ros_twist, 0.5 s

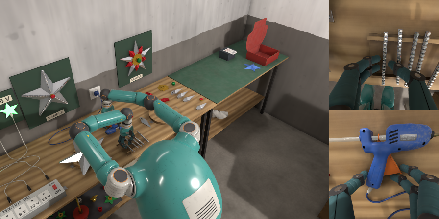R 685 -92 19, 0 0 -100, -1 100 0, 59, tips 0 -44 145, 12 42 147, -12 21 147. L 437 -50 31, 0 6 -100, 0 -100 -6, 17, tips 0 18 146, 12 -16 147, -12 -16 147. Base. Camera -544 591 1223, 56 -55 -62, -69 -73 2

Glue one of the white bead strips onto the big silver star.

right_twist: {linear: {x: 0.000, y: 0.000, z: 0.000}, angular: {x: 0.00, y: 0.00, z: 0.00}}
right_gripper: {position: 0.055}
right_thumb: {thumb_x: 0.000, thumb_y: 0.000, thumb_z: 0.000}
right_index: {index_x: 0.000, index_y: 0.000, index_z: 0.000}
right_middle: {middle_x: 0.000, middle_y: -0.014, middle_z: 0.000}
left_twist: {linear: {x: 0.000, y: 0.000, z: -0.002}, angular: {x: 0.00, y: 0.00, z: 0.00}}
left_gripper: {position: 0.017}
left_thumb: {thumb_x: 0.000, thumb_y: 0.000, thumb_z: 0.000}
left_index: {index_x: 0.000, index_y: 0.000, index_z: 0.000}
left_middle: {middle_x: 0.000, middle_y: 0.000, middle_z: 0.000}
cmd_vel: {linear: {x: 0.000, y: 0.000}, angular: {z: 0.000}}
